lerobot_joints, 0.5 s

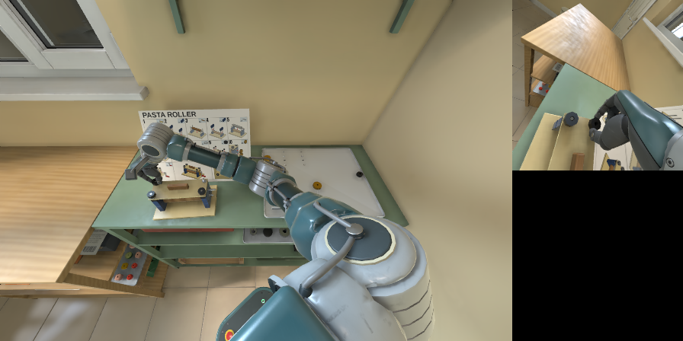R joints 52 20 -46 88 45 -77 7, 622 3 125, 0 -2 -100, 79 61 -2, 9, tips 13 31 124, 15 64 125, 7 44 67, -10 40 59, -21 39 54. Torso joints 721. Base. Head -39 50. Camera 114 -52 618, 50 -40 -77, -63 -78 0
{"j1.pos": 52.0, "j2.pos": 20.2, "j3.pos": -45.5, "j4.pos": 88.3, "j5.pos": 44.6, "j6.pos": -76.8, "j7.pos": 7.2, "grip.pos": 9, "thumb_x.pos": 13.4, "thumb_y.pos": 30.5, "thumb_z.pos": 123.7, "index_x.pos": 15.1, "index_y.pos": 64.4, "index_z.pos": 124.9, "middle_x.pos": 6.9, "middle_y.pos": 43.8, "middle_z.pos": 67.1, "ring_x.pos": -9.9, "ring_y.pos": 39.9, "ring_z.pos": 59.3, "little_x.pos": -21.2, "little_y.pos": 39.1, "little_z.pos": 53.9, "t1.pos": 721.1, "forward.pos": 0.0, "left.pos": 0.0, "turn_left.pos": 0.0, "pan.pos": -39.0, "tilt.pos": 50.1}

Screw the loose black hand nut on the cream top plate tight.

{"j1.pos": 51.6, "j2.pos": 6.4, "j3.pos": -48.5, "j4.pos": 85.8, "j5.pos": 5.3, "j6.pos": -104.9, "j7.pos": 66.9, "grip.pos": 0, "thumb_x.pos": 17.3, "thumb_y.pos": 42.1, "thumb_z.pos": 120.5, "index_x.pos": 17.1, "index_y.pos": 51.7, "index_z.pos": 120.9, "middle_x.pos": 6.9, "middle_y.pos": 44.8, "middle_z.pos": 62.7, "ring_x.pos": -9.9, "ring_y.pos": 40.8, "ring_z.pos": 57.1, "little_x.pos": -21.6, "little_y.pos": 41.1, "little_z.pos": 51.2, "t1.pos": 720.8, "forward.pos": -0.1, "left.pos": 0.0, "turn_left.pos": 0.0, "pan.pos": -38.9, "tilt.pos": 50.1}
